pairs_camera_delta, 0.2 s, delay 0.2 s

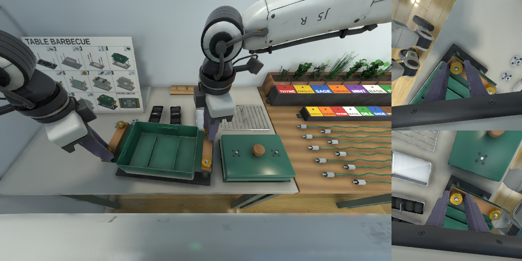R 41 1 428, 0 57 82, 19 81 -56, 34. L -255 57 391, 0 57 82, -64 -63 44, 34. Base. Head 0 55. Camera 1294, 0 -57 -82

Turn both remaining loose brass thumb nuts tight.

R: position x=+0 y=+0 z=+0 rotation rx=-0.1 ry=-30.4 rz=-43.4 | L: position x=+1 y=-1 z=-1 rotation rx=-0.4 ry=-30.4 rz=-43.6 grip=+1 | base forward=+0 left=+0 turn_left=+0.0
